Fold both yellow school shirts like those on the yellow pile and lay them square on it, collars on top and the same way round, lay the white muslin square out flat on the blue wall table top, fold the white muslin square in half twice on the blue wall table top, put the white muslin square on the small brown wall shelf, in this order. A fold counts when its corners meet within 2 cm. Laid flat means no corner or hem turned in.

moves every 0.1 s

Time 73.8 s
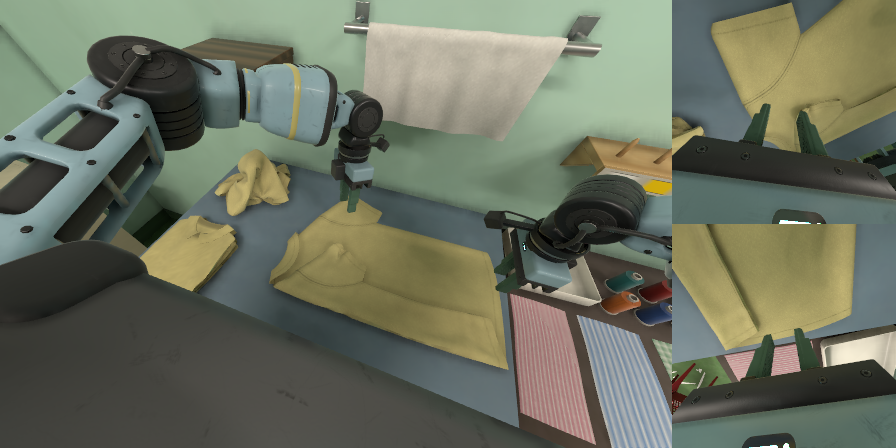C551 R591610299500600500534500594030e633530239 L513605348493599486534489407038e450531323 E520552

R504504510 L502510503502515498500e502503500
R504504510 L502510504502515498497e502503500
R504505510 L502509504503514497500e501503501
R503505511 L503508505503514497500
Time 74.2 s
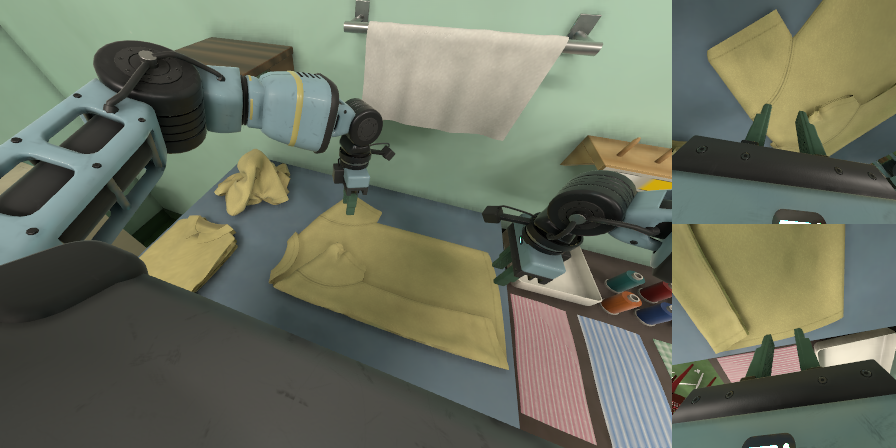C551 R592612304500600500534500594030e631531242 L514609350494599491512491401035e450532323 E520552

R504505511 L503509505502515497500
R504505511 L504510505502515497500
R504506511 L503510506503514498500
R504506511 L503509507503514498496
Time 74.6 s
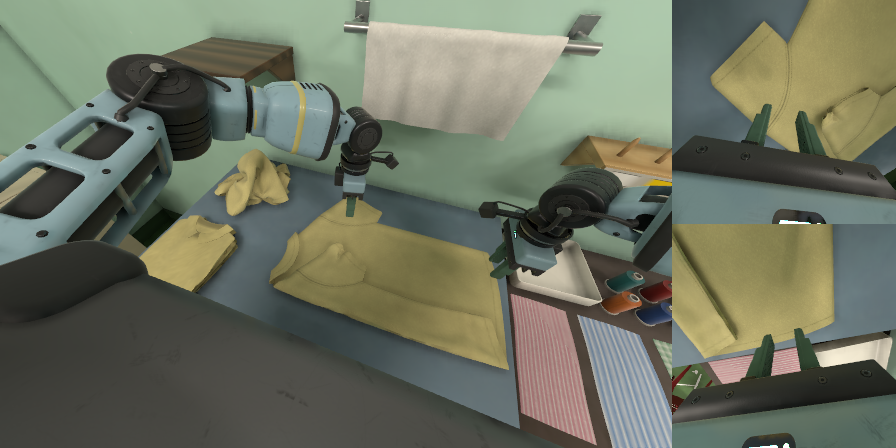C551 R594614308500600500534500594030e630533245 L515613352496600495490495401035e451535324 E520552

R505506511 L504509507502515497500
R504507511 L504509507502515497496
R504507511 L504509507503514497500e504504501
R505507511 L505509508503514498500
